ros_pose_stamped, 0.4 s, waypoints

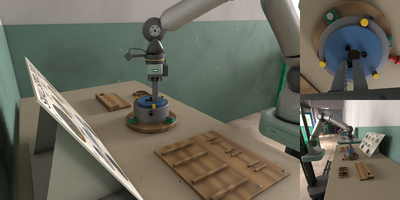R 540 -232 101, -1 0 -100, -52 -85 0, 9. Camera 905 367 348, -47 -82 -35, -86 50 -2
pose: {position: {x: 0.5404, y: -0.2321, z: 0.1011}, orientation: {x: 0.963, y: -0.270, z: -0.002, w: 0.002}}
gripper: {position: 0.0088}

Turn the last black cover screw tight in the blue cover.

pose: {position: {x: 0.5412, y: -0.2325, z: 0.1011}, orientation: {x: 0.740, y: -0.673, z: 0.000, w: 0.002}}
gripper: {position: 0.0000}
